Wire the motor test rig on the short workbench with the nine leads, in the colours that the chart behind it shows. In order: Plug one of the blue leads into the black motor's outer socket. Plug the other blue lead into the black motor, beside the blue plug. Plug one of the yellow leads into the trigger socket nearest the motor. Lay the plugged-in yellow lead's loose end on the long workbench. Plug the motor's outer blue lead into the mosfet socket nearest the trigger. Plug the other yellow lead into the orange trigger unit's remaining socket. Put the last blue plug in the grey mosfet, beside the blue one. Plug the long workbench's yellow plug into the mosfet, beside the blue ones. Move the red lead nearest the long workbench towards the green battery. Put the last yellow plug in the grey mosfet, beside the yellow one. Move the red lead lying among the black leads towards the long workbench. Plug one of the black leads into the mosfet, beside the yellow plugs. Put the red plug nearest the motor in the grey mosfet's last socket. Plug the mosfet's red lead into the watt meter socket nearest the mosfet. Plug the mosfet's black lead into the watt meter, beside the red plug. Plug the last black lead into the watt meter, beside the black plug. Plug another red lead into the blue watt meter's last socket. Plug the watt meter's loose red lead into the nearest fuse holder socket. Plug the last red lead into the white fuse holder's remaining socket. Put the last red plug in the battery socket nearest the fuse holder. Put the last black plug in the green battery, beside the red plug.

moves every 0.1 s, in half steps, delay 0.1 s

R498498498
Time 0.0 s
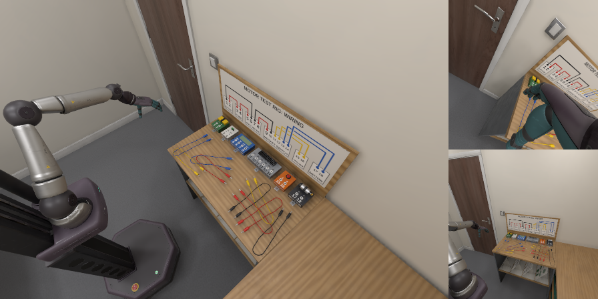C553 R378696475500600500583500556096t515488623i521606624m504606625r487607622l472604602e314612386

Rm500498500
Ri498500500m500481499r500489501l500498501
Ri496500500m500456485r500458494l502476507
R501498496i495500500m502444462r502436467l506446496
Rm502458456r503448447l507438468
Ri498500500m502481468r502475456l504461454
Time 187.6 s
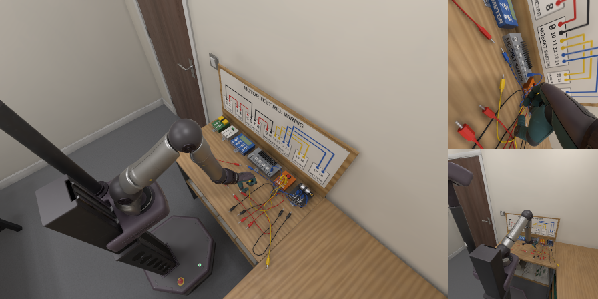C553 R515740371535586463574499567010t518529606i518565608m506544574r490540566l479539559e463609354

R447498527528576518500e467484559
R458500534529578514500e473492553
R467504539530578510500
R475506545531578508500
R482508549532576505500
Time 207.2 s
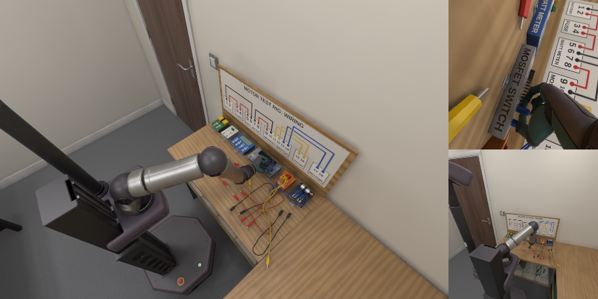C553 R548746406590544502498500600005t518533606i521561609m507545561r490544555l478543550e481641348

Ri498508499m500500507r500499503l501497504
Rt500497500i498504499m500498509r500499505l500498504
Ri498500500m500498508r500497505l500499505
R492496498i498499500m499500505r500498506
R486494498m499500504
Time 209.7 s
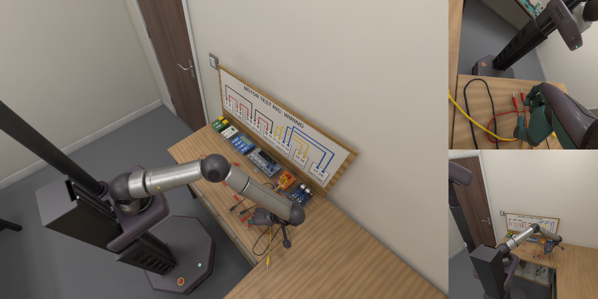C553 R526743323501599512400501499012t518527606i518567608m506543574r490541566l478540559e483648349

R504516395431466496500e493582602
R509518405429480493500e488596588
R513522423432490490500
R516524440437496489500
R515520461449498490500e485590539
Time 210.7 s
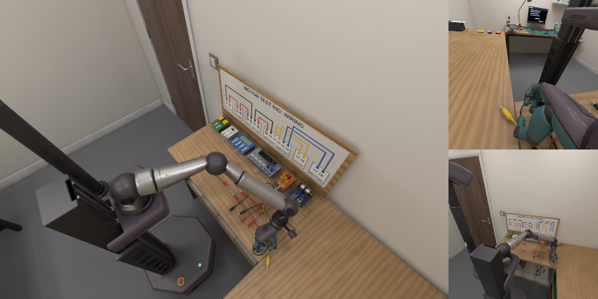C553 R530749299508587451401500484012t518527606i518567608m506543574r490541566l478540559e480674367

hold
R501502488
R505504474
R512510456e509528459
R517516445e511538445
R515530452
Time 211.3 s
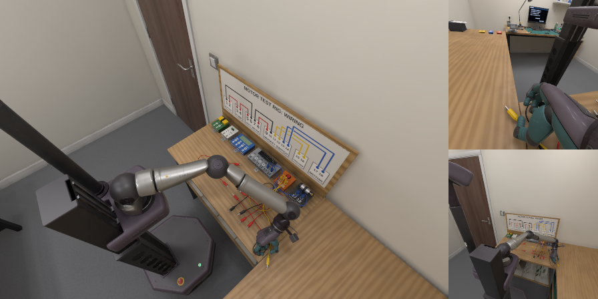C553 R532750293508587451401500484012t518527606i518567608m506543574r490541566l478540559e481677362

R510540465
R502544484
R500540494
R499532498
R498522499
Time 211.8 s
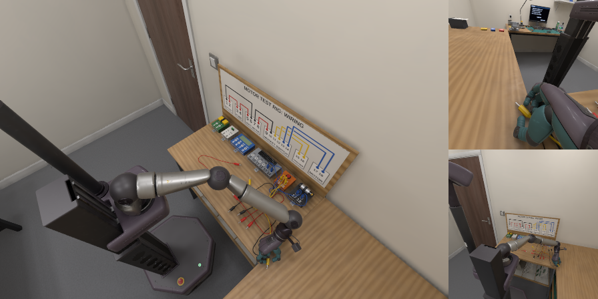C553 R533758289508587451401500484012t518527606i518567608m506543574r490541566l478540559e482684355

hold
hold
Rt499500500i500499500
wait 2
Rt499505500i500495500
hold
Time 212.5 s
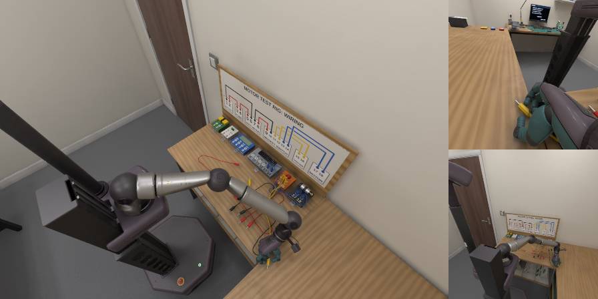C553 R533759289508587451401500484012t518527606i518566608m506543574r490541566l478540559e482684354

Ri500495500
Ri501495500
hold
Rt500498500i501495500
Ri499500500
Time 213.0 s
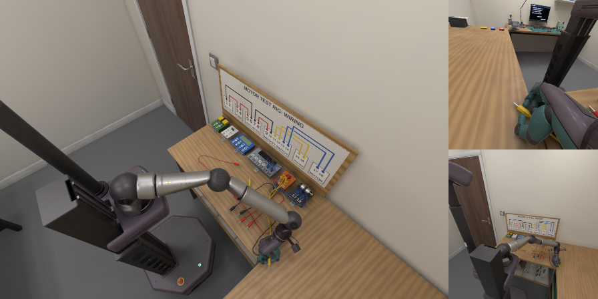C553 R533759289508587451401500484004t518532606i519560608m506543574r490541566l478540559e482684354

Rt500502500i500497499m500500499r500500499
Rt500506498i500495497m500500497r500500497l501500498
Rt500508497i501493497
R498496501t500508497i501493497m500500497r500500497l501500497
R498488501m500500497r500500497
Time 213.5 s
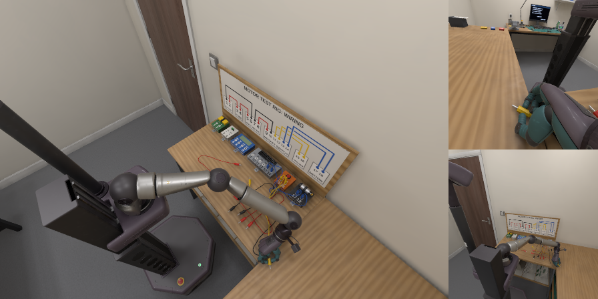C553 R533760289508587451401500484001t518534605i519557607m506543571r490541564l479540557e482684354

R498476499i501493497m500500497l500500498
R498462499t501504499i501495498m500500497r500500497l500500498
R498460499t500502500i500497499m500500497l500500498
R498470501m500500497r500500497l500501498
R498482499m500501498r500501498
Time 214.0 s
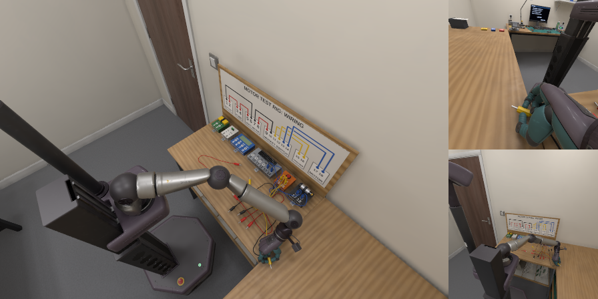C553 R533755289508587451401500484001t517534606i518558608m506543567r490540560l479540554e482681357

Ri501496498l500501499
hold
hold
R489486501506506502500t501504498r499501500
R480474505514514502500i501495497m500501499r499501499l500500499
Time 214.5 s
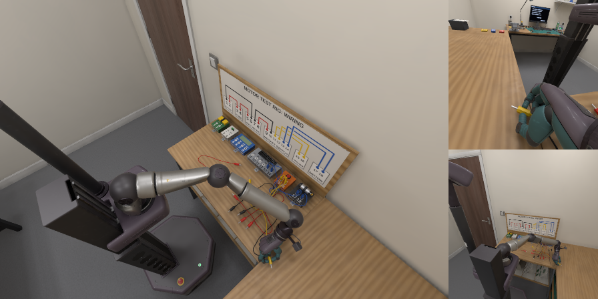C553 R533753289508587451401500484002t517534606i519558608m506544565r490541558l478541553e482680357

R467452516527528501500t501505497i501494497m500501498l500501499
R459438530537542500500t501506497r500501498
R455428552546552498500i501493497l500501499
R455428573551556495500t501507497i501492496
R461434595554558492500t501508496i501491495
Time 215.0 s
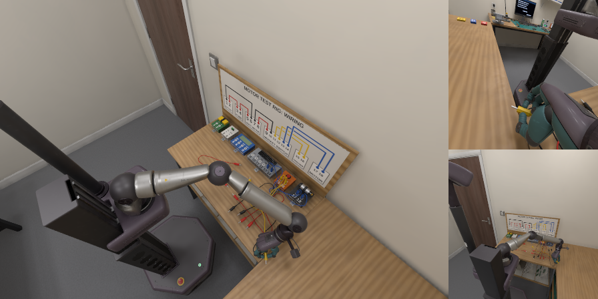C553 R527744295499595470400501508002t517534606i519557608m506545563r490543556l478542551e484667354

R467440611553558488500t501510496i502490495
R476450624550556485500t501511495i502489494
R482458632546552484500t502512494i503488493
R488468636543548481500
R493474637539546480500
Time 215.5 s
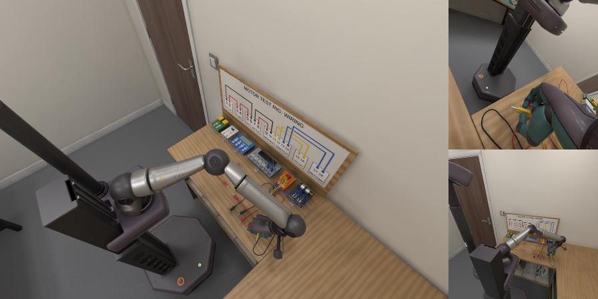C553 R522733319503600504410501545001t517535606i518557608m506545563r490543556l478542551e481649358

R499482639537546477500
R503486640534544476500
R507490641532544475500
R509494641528542472500
R513498642527542470500
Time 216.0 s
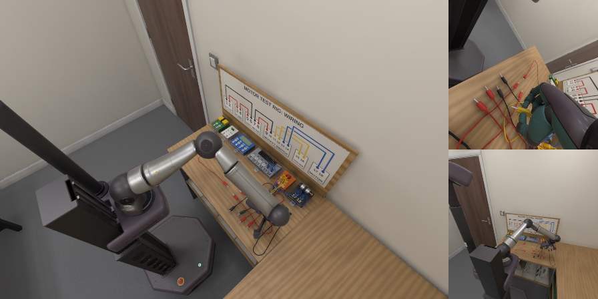C553 R523730347523594523428501570001t517535606i518557608m506545563r490543556l478542551e474635368

R515500641525542470500
R520504640524544467500
R524508639522544467500
R529512637520544466500
R532516633516542463500
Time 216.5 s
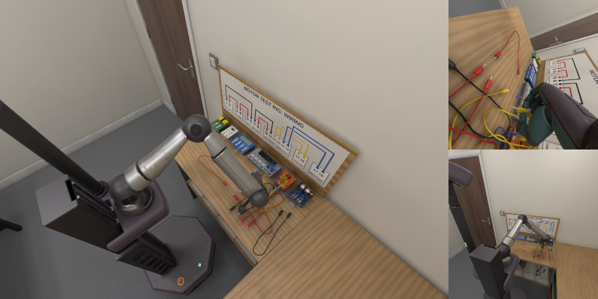C553 R529731376550582527452500588001t517535605i518557608m506545563r490543556l478542551e465627378

R532520625514542464500
R534522617512540464500
R535522607510538465500e469524562
R536524595507536467500
R535524584505534468500
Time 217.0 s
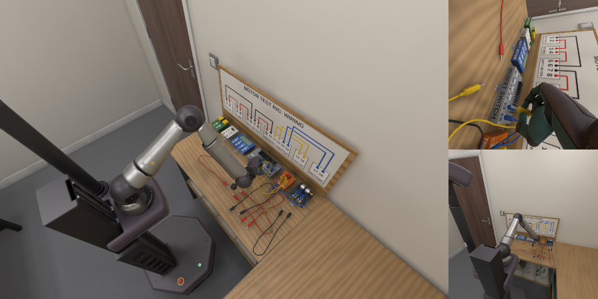C553 R537734400574565516479500598001t517535605i518557608m506545563r490543556l478542551e458629390

R532524571504532470500
R527520553502524476500
R519514536501518482500
hold
R506504510t502508497i502491495m500500499r500501499
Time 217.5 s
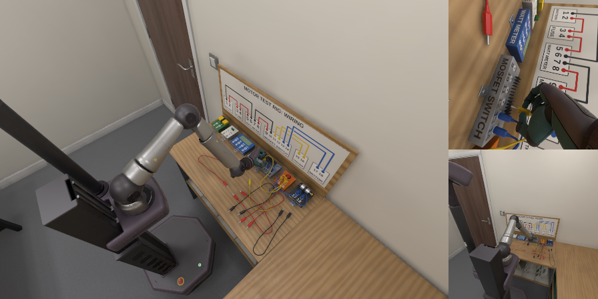C553 R543738412586552503497500600001t517535605i518557608m506545563r490543556l478542551e454636398

Rt501505499i501494497
hold
Rt501505498
R499498498
hold
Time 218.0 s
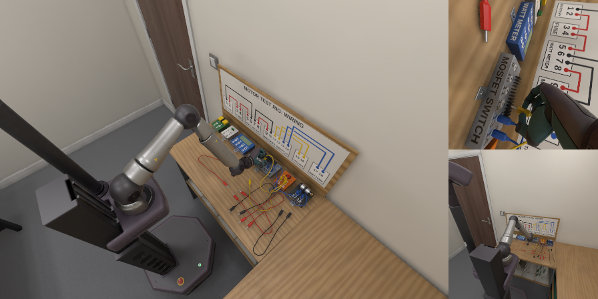C553 R544738413586550501498500600002t518534606i518557608m506545562r490543556l478542551e454636399

hold
hold
hold
R501498496
hold
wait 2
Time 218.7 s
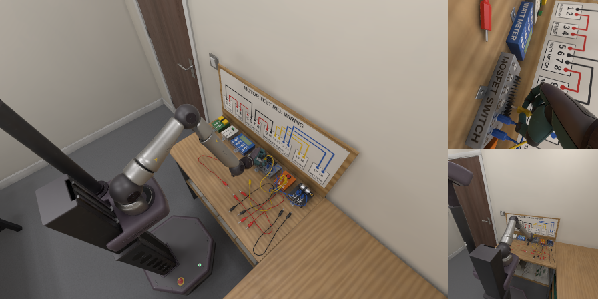C553 R544738412586550502498500600002t518534606i518557608m506545562r490543556l478542551e454636398

hold
R498504499498500499500
R496512499494500500500
R496518499491500502500
R494522498491500502500
R497522497
R497522497
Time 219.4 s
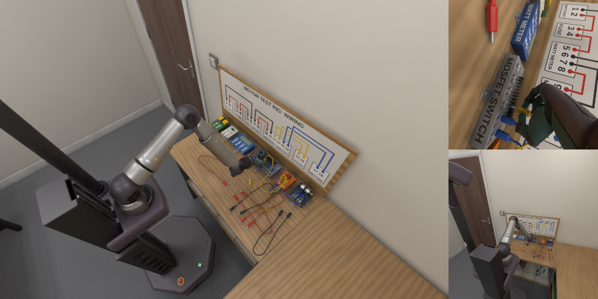C553 R543741412586551499498504600002t518534606i518557608m506545562r490543556l478542551e454638400

R499518498
R498518499
R498514499
R498510499
R499508498t501507497i502493496
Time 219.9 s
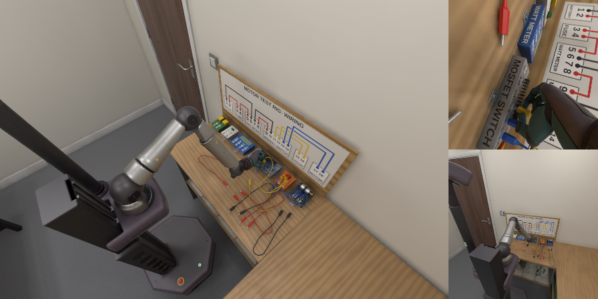C553 R543745413586551499498505600002t517534606i518557608m506545562r490543556l478542551e455641400

Rt501508496i502492495
Rt502509496i502490495
Rt502510496i501489494
Rt502511495i501488493
Rt502512495
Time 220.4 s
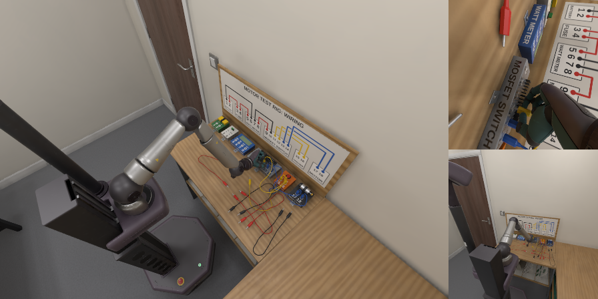C553 R543745413586551499498505600001t517535605i518557608m506545562r490543556l478542551e455641400

hold
hold
R499506496t504517490i504483488m500500501r500500501
R499508496t504521487i505480485
R500512494i505479485
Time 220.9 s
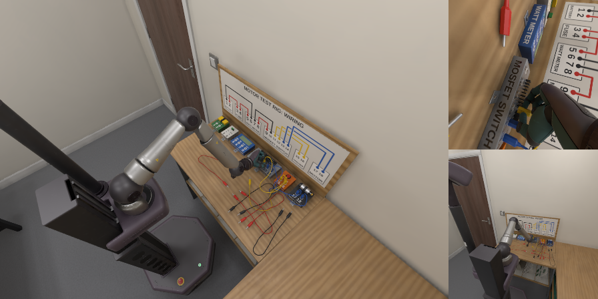C553 R543745413586551499498505600001t517535605i518557608m506545563r490543556l478542551e455642400

R498514493r500500499
R498516491
R497522489
R497526487
R496528484
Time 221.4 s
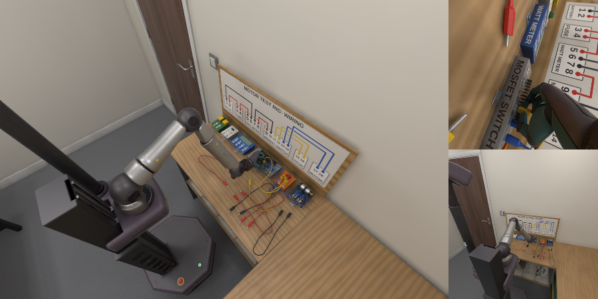C553 R543747412586550500498504600000t516536605i518557608m506545563r490543556l478542551e455643400

R497528482
R495524482
hold
hold
hold
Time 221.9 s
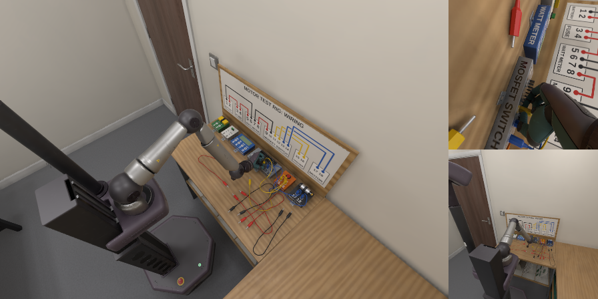C553 R543748412587550500498504600000t516537604i518558608m506545563r490543556l478542551e456645400

R496510491
R499500496
R500496500
R500494500
hold
hold
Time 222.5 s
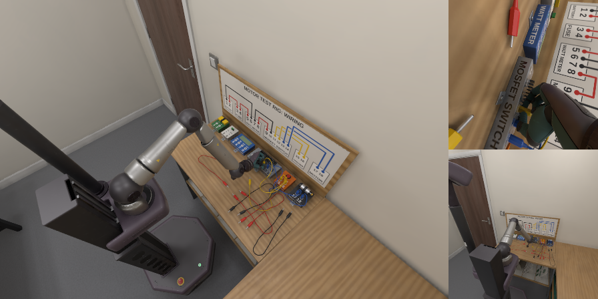C553 R543748412586551499498505600000t517536605i518558608m506545563r490543556l478542551e456643400

Rt502517490i504482488m500500499
Rt502513494i503485492m500501498r499501499l500500499
Rt501509496i502489494
hold
Rt500505498i501494497m500500501
Rt500501500i500499500m500499501r501500500l500500501
Rt500498500i500502500
R501494498t500496500i500504500
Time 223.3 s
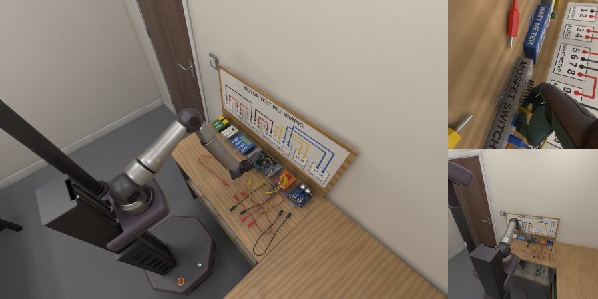C553 R543748412586551499498505600003t517534606i518559609m506545562r490544555l477542551e455643400

R501488498t500496500i500504499
R499484498t500497500
R499484498t500499500m500499504r500497503l500500501
Rm500499506r500496505l501498504
R498494499t500500501m500500507r500498505l501497506
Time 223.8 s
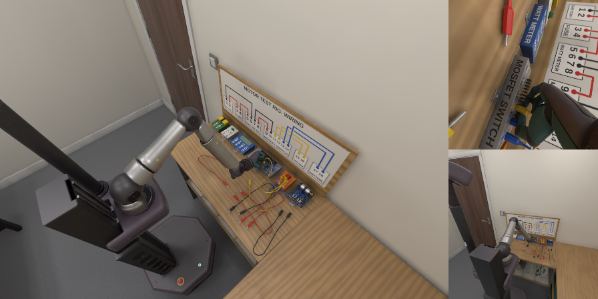C553 R543745412586551499498505600008t517531605i518563608m506544566r491541558l477542552e455641400

Rm500500506r500499503l501498504
Rm500500505r500500506
Rm500499504l501500502
Rm500500502
Rm500500502
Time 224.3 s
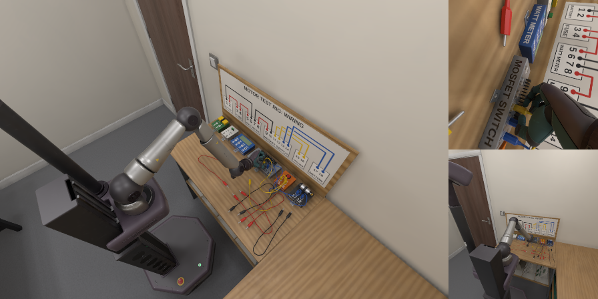C553 R543745412586551499498505600008t517530606i518563608m506544573r491540565l479540558e455641400

R499498498t500499500i499501500l500500502
R492494498
R485492496500502500500i500501500r500500501
R466484487501508504500
R451480474502518509500
R435476449503534518500
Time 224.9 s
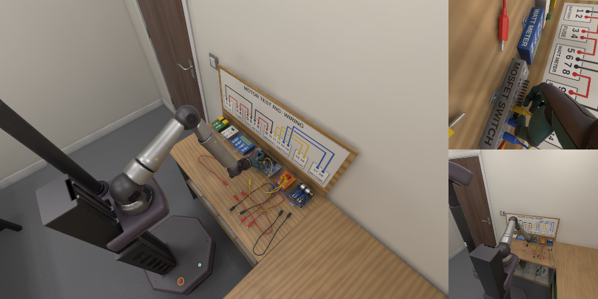C553 R539743411585552496502505600009t517530606i518564608m506544574r491540566l479540560e452637401

R427476426505548526500
R423478409508558531500
R427482397509564534500
R428484391512564532500
R432486386514564531500
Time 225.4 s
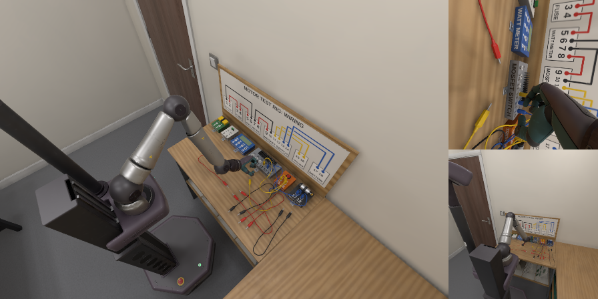C553 R524740393567569471537503593009t517530606i518564608m506544574r491540566l479540560e445623398

R434488384519564530500
R439492382521564529500
R442494380524566527500
R443496375527568524500
R446498373531572523500
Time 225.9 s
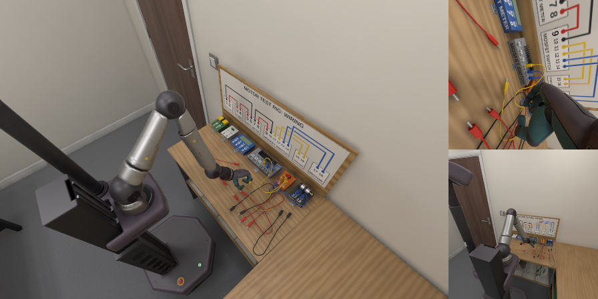C553 R511739369535584459573502568009t517530606i518564608m506544574r491540566l479540560e446612388

R448500372534574520500
R454502373536576518500
R461506379538576514500
R471510388539576511500
R478514401540576507500
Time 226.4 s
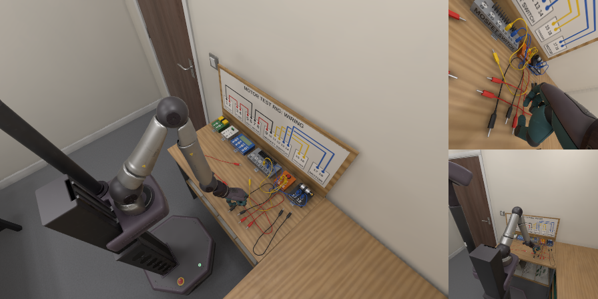C553 R501740345506596472597501522009t517530606i518564608m506544574r491540566l479540560e454606368

R488516414541576501500
R495518428540574497500
R507520444537572494500
R513522460534566491500
R521524477530560490500
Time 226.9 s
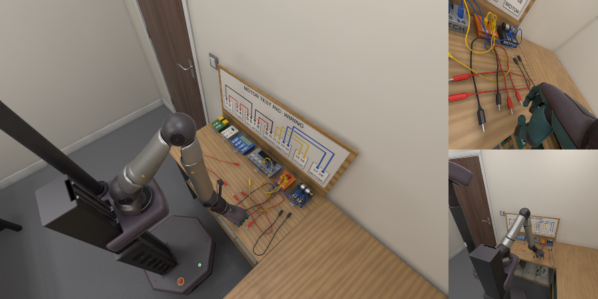C553 R500744332500600498596500472009t517530606i518564608m506544574r491540566l479540560e462607352

R522522489526552488500
R519518497519540491500
R515512500512528493500
R508506500507516496500
hold
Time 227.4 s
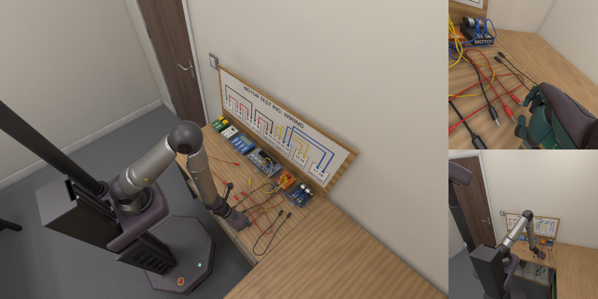C553 R504748331507599511585500447009t517530606i518564608m506544574r491540566l479540560e465611350

hold
R500500500500502500500
hold
hold
hold
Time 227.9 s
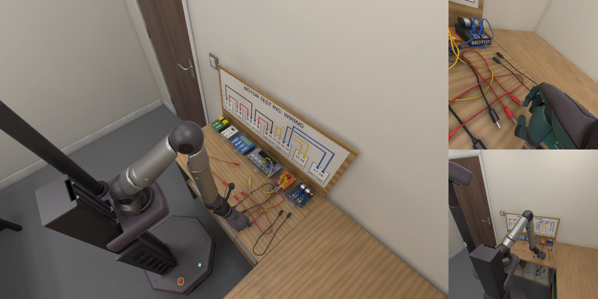C553 R505748331507599511584500445009t517530606i518564608m506544574r491540566l479540560e465611350

hold
R503508505500496500500
R507520512500494500500
R514538518500490500500
R516550523500488500500
R514552518
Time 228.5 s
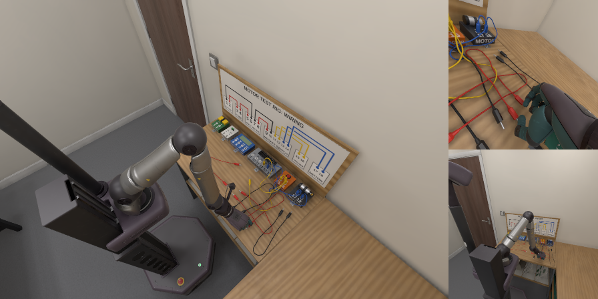C553 R506753334506599511586500449009t517530606i518564608m506544574r491540566l479540560e469616351

R508546510
R501534502501498498500
R500522500
hold
hold
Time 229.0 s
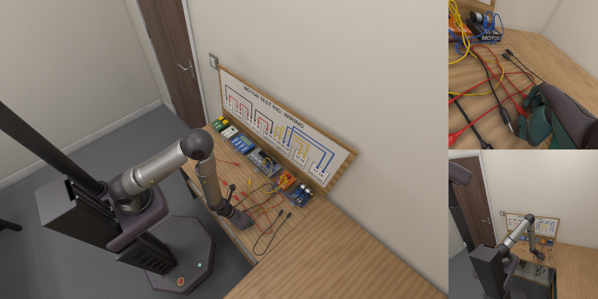C553 R508758335509599511587497451008t517530606i518563606m506544574r491540566l479540560e472621351

Ri499502502
Ri499503503
hold
hold
Rt500502500i499501503
Rt500505500i500497502
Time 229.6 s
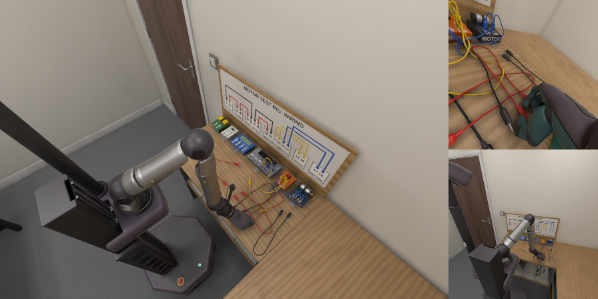C553 R508758335510599510587496451008t517530606i518563607m506544574r491540566l479540560e472622352

Ri500497501
Rt500504500i500496501
Rt500498500i500499499
Rt501501499i501497498m500500499r500500499l500500499
Rt501504498i501494497m500500497r500500497l500500497
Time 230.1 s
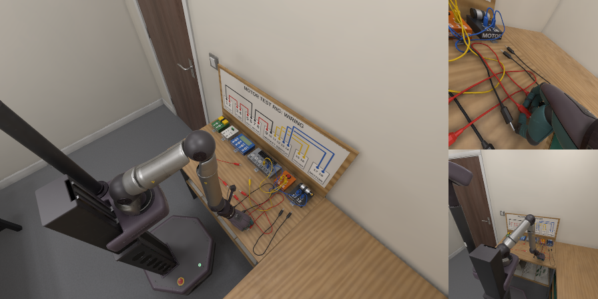C553 R508760335507599511587499451004t517533606i518560607m506544574r491540566l479540559e473623351

Rt501506497i501493497l501500497
Rm500500497r500500497
R498494499t501507498i501494498m500500497r499500497l501501498
R498484499m500500497l500500498
R498468499t501506498m500500497r500500497l500500498
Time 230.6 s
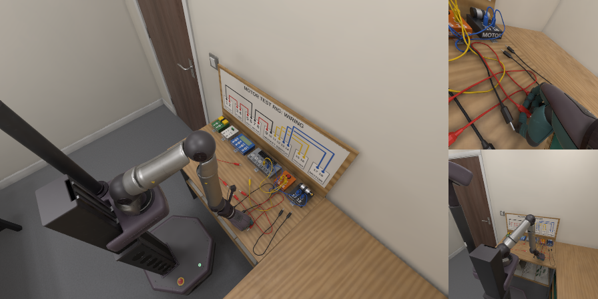C553 R508759335507599511587500451001t518535605i518558607m506544569r490540562l479540555e473622351

R498450499t501504499i501496499m500500497r500500497l500500498
R498436499t500502499i500497499m500500497l500501498
R498426499m500500497r500501498l500501498
R498430499m500501498
R498442499r500502499
